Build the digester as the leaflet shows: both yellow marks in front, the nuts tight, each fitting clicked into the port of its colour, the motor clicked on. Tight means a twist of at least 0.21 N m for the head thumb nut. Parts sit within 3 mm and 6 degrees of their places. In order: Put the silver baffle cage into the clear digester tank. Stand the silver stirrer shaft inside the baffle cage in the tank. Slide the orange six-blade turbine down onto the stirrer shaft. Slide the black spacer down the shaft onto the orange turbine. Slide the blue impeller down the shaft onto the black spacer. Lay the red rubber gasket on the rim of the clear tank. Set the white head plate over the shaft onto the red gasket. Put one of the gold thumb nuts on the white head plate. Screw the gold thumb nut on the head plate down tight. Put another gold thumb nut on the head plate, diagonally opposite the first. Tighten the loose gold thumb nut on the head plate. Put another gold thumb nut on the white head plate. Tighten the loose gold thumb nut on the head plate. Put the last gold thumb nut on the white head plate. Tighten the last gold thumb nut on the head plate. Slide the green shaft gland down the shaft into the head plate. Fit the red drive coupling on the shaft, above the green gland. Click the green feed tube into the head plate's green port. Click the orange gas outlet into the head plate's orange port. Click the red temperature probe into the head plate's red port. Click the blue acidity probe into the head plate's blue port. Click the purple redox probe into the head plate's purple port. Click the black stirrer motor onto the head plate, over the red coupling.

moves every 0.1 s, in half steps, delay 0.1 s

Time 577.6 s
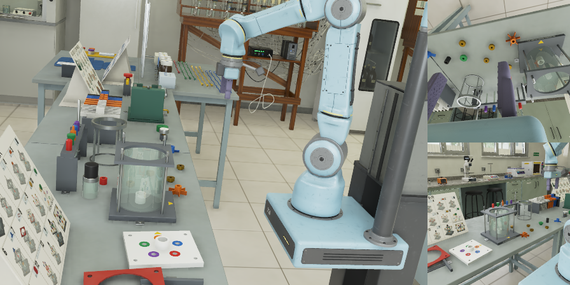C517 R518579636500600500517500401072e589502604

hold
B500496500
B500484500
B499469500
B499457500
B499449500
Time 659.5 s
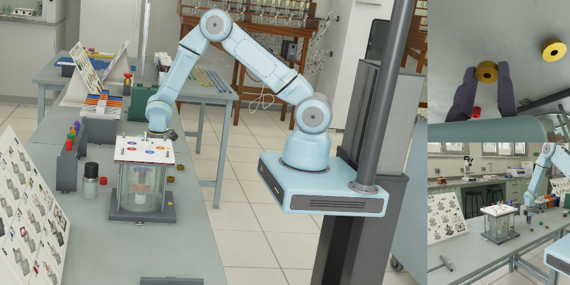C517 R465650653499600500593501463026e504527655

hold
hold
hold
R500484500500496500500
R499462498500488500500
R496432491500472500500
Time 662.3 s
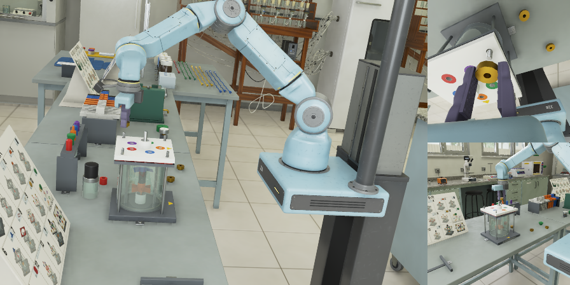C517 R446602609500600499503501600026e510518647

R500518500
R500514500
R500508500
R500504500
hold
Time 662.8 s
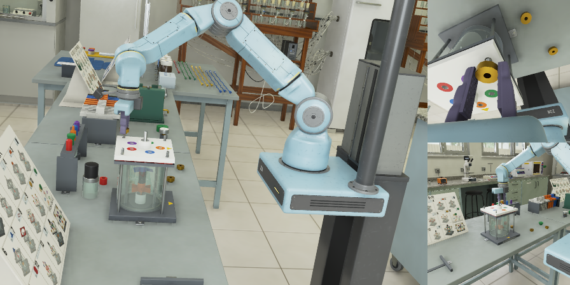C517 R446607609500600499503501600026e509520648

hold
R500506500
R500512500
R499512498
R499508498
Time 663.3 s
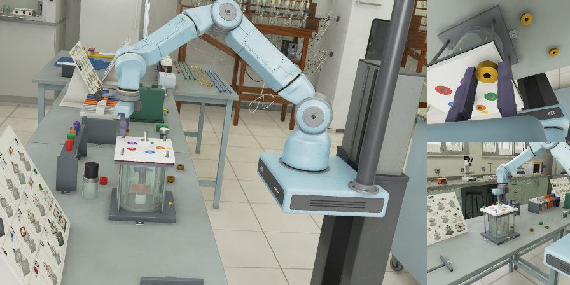C517 R446609609500600499503501600026e508520648

R500504500500502500500
R500502500500508500500
R503502501500526500500
R504500500500546500500
R507500497500572500500
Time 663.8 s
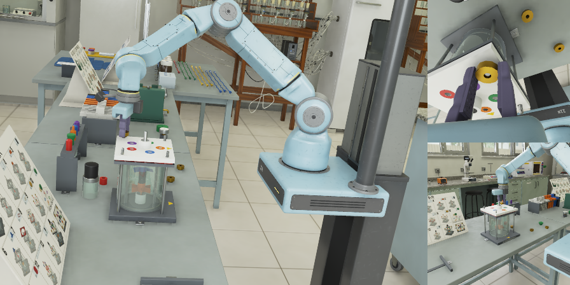C517 R446609608499600499517501599026e508520647

R509500496500592500500
R510500493500602500500
R509500491500604500500
R506500489499606498500
R503500488499606498500
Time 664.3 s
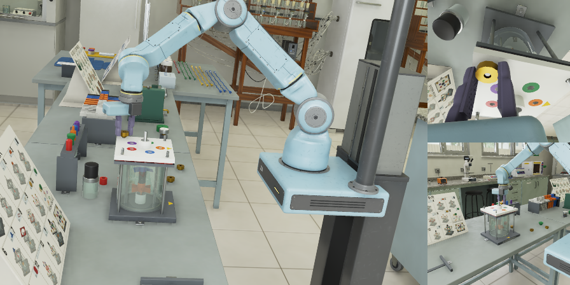C517 R449609607499600499588501548026e511516640

R500500487500608500500
R499500487500610500500
R496498486500610500500
R492498488500612500500
R489498490500614500500
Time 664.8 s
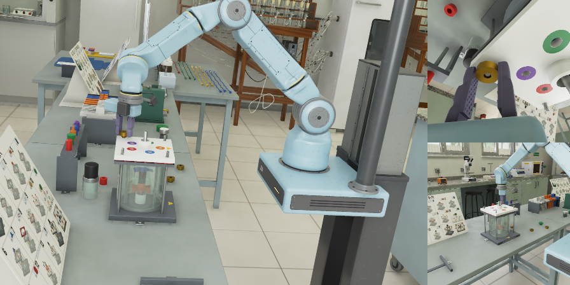C517 R449610603500600499586500448026e514514629

R487498491499616498500
R484498494499616498500
R484498499500616500500
R485498500500618500500
R484498503500618500500
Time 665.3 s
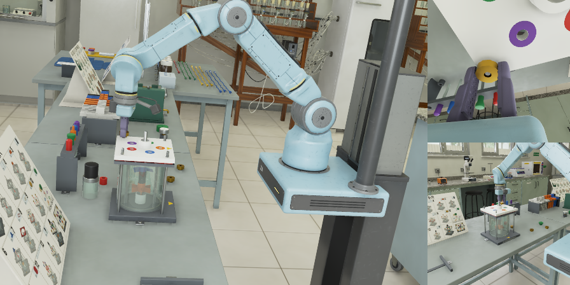C517 R445610602500600499492499400025e514516619

R485498507500616500500
R486498509500614500500
R487498510499618498500
R491498513499618498500
R493498514500616500500
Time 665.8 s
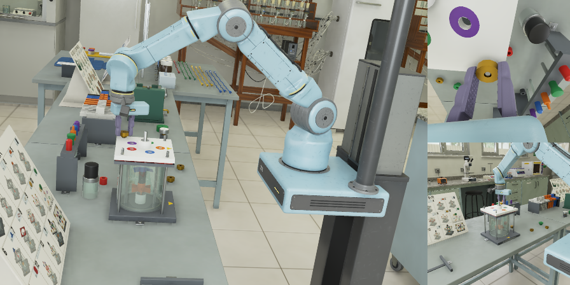C517 R443610604500600498407500463025e515519609

R496498515502618499500
R498498514500614500500
R500496513500616500500
R504496514500616500500
R505496511500618500500
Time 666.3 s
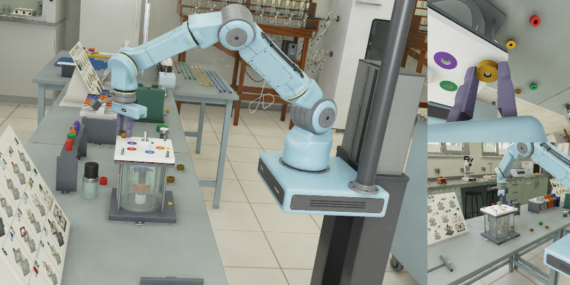C517 R444610607500600499425501567025e516523599

R507496510499618498500
R508496507500618500500
R509496505500610500500
R506496504500588500500
R503496503500562500500
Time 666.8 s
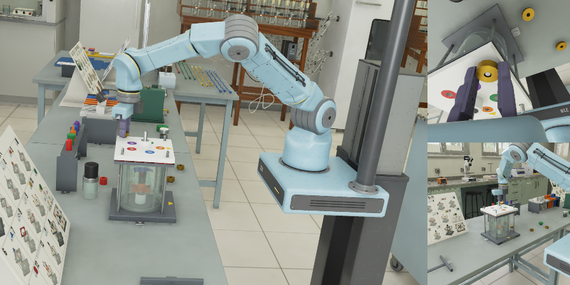C517 R447610608500600499522501598025e519529587

R500496504500530500500
hold
hold
R496496506500500500513
hold
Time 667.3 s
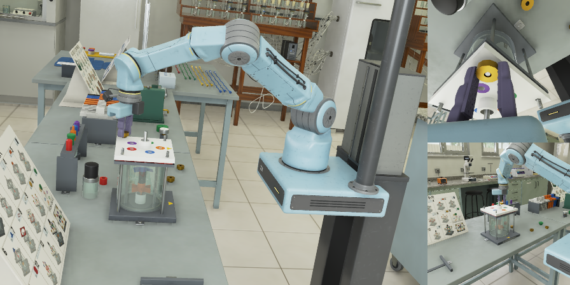C517 R447610607500600499541501591025e520531584

R499498503500500500500
hold
R500502500500498500500
R502502504500490500500
R502502504500476500500
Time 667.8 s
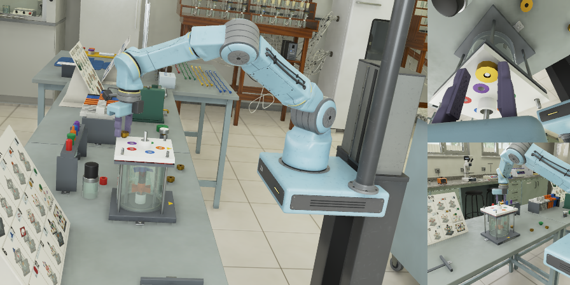C517 R447610608500600499540501592038e520531584

R497502503500452500500
R488500503500426500500
R485500500500404500500
R485500496500392500500
R484500494501390502500
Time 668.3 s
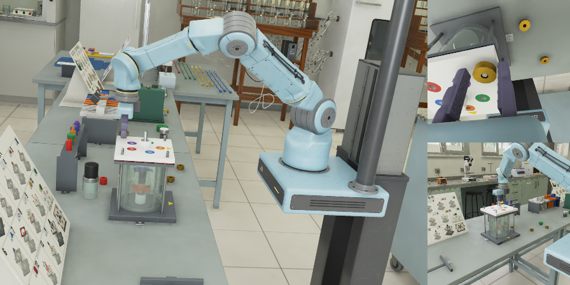C517 R445610609500600499476501597038e518527591

R485500492501388502500
R490500487500388500500
R491498486500386500500
R495498485500388500500
R499500483500388500500
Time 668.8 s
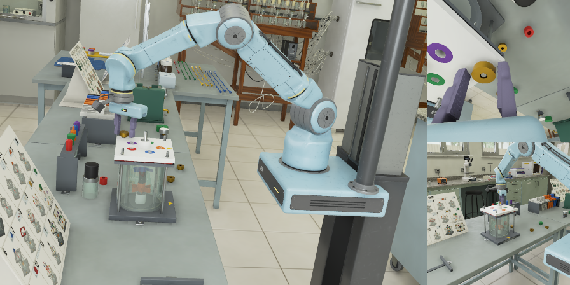C517 R441610606500600499403500525038e515523602

R501500484500388500500
R504500485500386500500
R508500485500388500500
R512500488500388500500
R515500491500388500500
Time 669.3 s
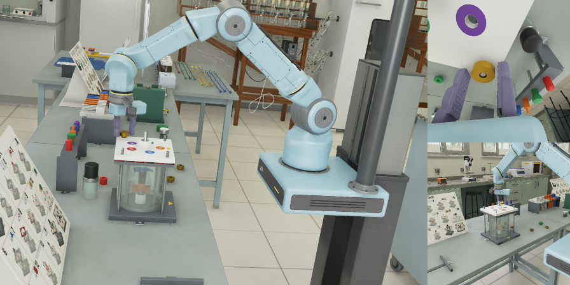C517 R443610602500600499432499427038e514519610

R515500495500386500500
R516500497501386502500
R518500501500388500500
R517500503500388500500
R515500508500388500500
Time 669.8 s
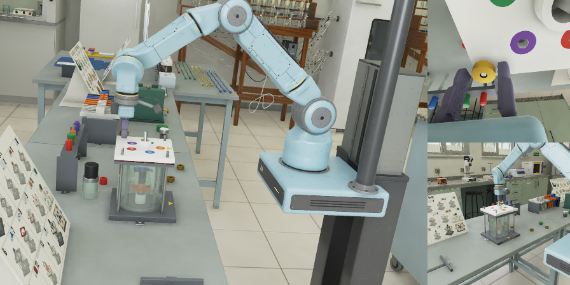C517 R447610601500600499533499406038e514516620

R512500512500388500500
R510500513500388500500
R507500515498388501500
R503500516498388501500
R499500518500390500500
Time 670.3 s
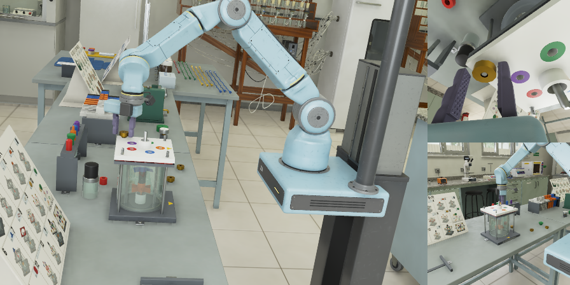C517 R450610604500600499599500484038e513514631

R498502514500392500500
R495502513500396500500
R491500513500400500500
R489498510500412500500
R492500506500428500500
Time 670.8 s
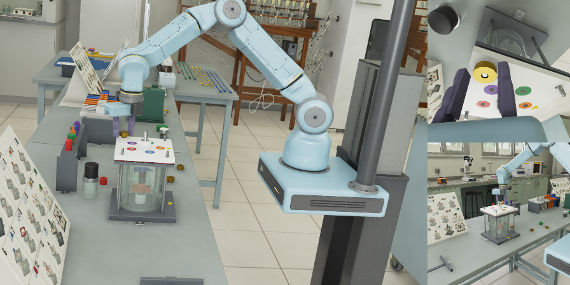C517 R448610608500600499568501574038e511517642

R494502501500450500500
R493502494498474501479
hold
R499500498500498500500
hold
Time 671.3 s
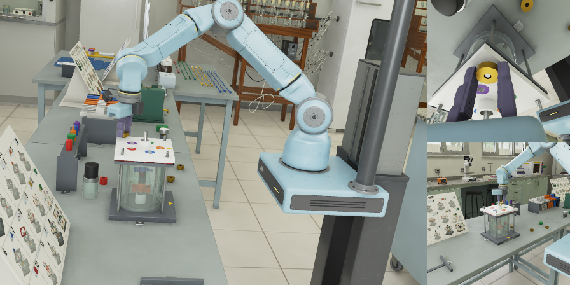C517 R447610608500600499541501591026e509519645

hold
hold
R499500498500504500500
R501500497500522500500
R503500497500546500490
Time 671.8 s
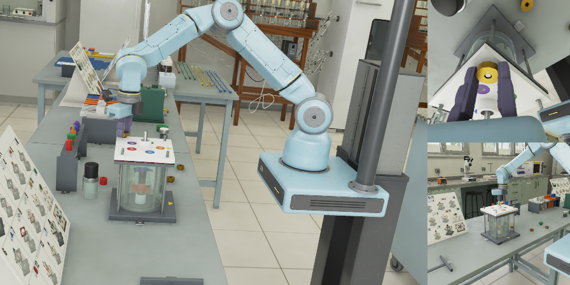C517 R447610608500600499544501590025e509519645

R506500493500572500500
R507500490500594500500
R506500489500604500500
R503500488500608500500
R500500487500612500500
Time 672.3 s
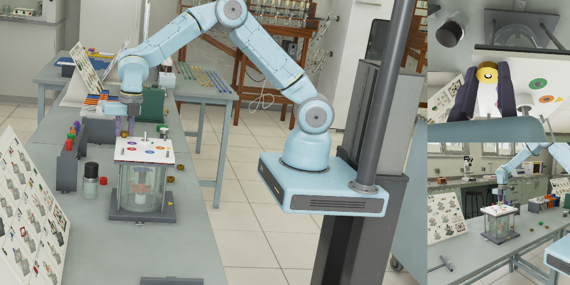C517 R449610606500600499595501533025e511516638

R498500486499612498500
R496500486499612498500
R492500488500614500500
R490500489500614500500
R489500490500616500500
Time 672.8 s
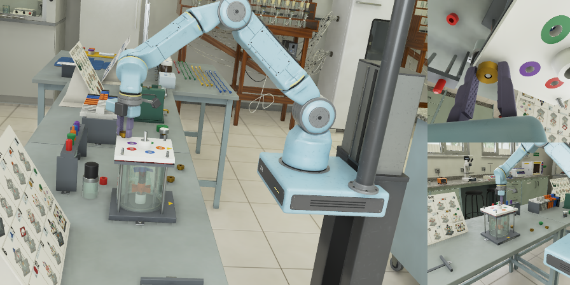C517 R448610603500600499574500433025e513515628

R486500493499616498500
R485500496499614498500
R484500499500614500500
R486500502500616500500
R486500504500616500500
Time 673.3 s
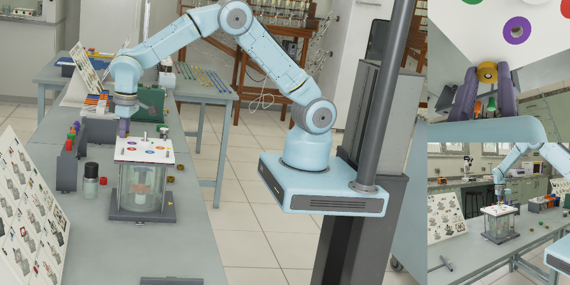C517 R445610602500600499476499403025e514517617

R488500508500614500500
R489500510500614500500
R492500510500616500500
R494500511499614498500
R497500512499614498500
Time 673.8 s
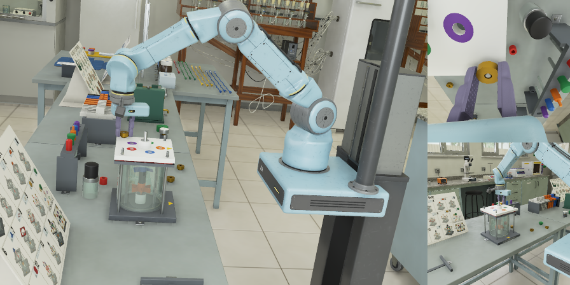C517 R443610604500600499403500476025e515520607

R501500513500612500500
R503500512500614500500
R505500511499614498500
R509500509499614498500
R510500507499614498500
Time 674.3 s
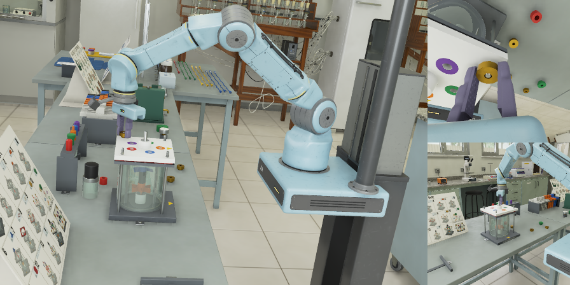C517 R444610607500600499433501574025e517523598

R511500504499614498500
R510500502499598498500
R509500500499574498500
R506498499500546500500
R502498499500518500500
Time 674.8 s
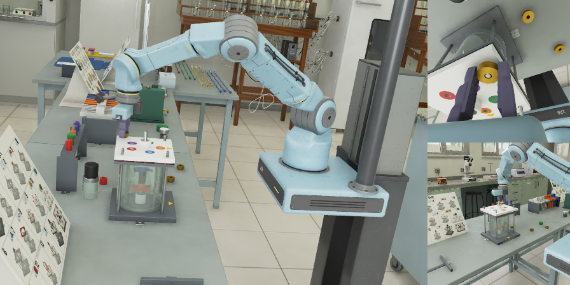C517 R446611608500600499514501599025e519529587

hold
hold
R500498500500500500513
hold
hold
hold
